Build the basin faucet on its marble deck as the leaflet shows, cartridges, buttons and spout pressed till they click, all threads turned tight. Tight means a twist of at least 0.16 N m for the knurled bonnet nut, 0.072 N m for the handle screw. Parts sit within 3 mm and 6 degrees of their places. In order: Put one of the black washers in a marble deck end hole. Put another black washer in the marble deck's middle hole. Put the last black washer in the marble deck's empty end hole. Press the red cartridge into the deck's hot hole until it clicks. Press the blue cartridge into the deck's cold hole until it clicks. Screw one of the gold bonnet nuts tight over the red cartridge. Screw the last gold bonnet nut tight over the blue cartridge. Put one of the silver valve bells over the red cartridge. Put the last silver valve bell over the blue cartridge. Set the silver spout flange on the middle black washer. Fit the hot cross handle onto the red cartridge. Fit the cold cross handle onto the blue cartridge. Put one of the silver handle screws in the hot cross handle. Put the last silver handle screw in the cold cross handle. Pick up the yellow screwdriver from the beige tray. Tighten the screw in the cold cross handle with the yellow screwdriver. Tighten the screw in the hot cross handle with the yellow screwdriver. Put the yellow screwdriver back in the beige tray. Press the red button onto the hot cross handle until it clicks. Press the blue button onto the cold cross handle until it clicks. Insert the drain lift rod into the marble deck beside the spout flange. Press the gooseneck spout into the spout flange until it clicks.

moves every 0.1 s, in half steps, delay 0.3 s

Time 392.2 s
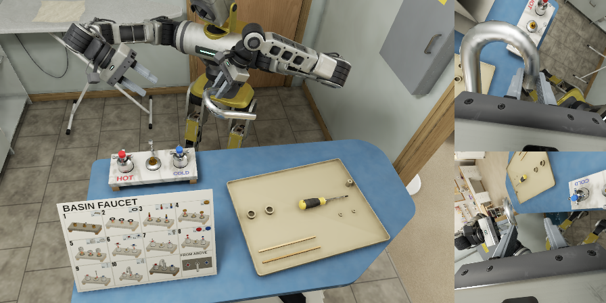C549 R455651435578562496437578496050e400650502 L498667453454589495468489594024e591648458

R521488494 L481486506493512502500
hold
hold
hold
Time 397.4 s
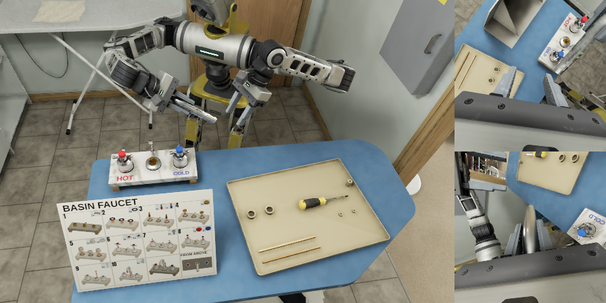C549 R480669434572567518458563435025e418659487 L515671423459587474446500584050e598655460

R470530503467448512500 L539546437500470500500
R468530502467448510500 L529532455500478500500
R468530502467446510500 L519518475498488499500
R468530502470446509500 L508508490
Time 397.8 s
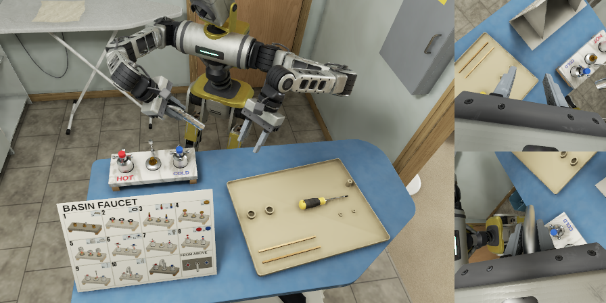C549 R474676434559578521484537409025e420659487 L526683406468588464426500567050e601660461

R468528502472446510500 L501502498500498500500
R468528502472444510500e491496503
R468528502474444508500e487496506
R468528500474444508500e484490510
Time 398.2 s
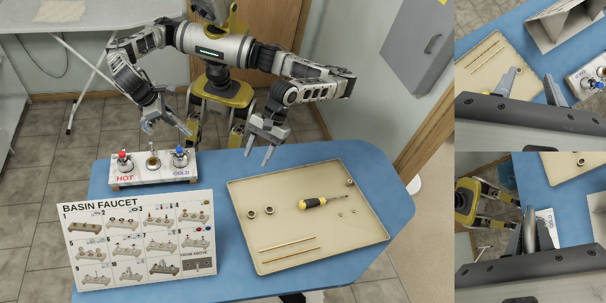C549 R467683435544587522521514403025e420659487 L531688399472588461419500559050e602662461

R468528500476442509500e484492510
R468526500478442510500
R469528498478442510500
R469528498480440510500
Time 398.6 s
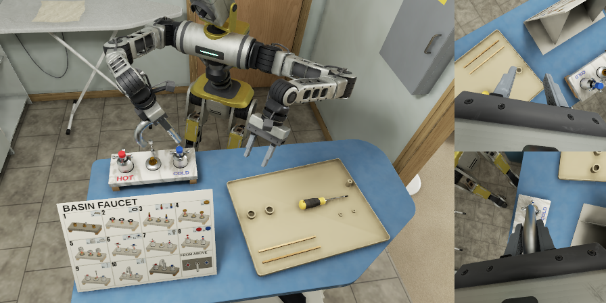C549 R460690435530593519559498419025e417659488 L530688399472588461419500558050e601662461

R468526500482440511500
R470526501482440511500
R471526499482442511500
R471524499484444511500
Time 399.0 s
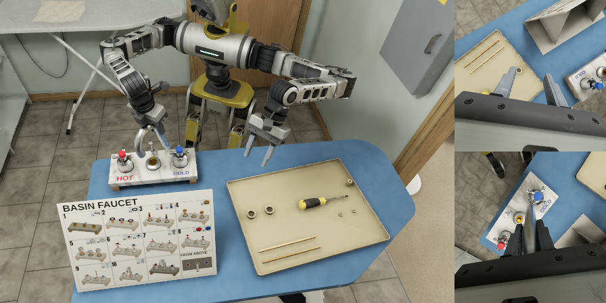C549 R453697434516598514588492454025e413660490 L530687399472588461419500559050e601661461

R475520498486452512500
R484512499491466510500
R492506499494480504500
hold
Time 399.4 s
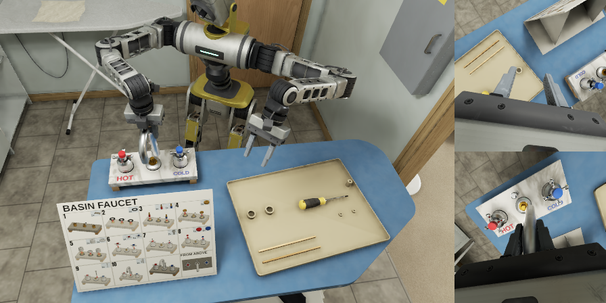C549 R447703434504600505600496497025e408662492 L530688399472588461419500559050e601661461

R498498499
hold
hold
hold
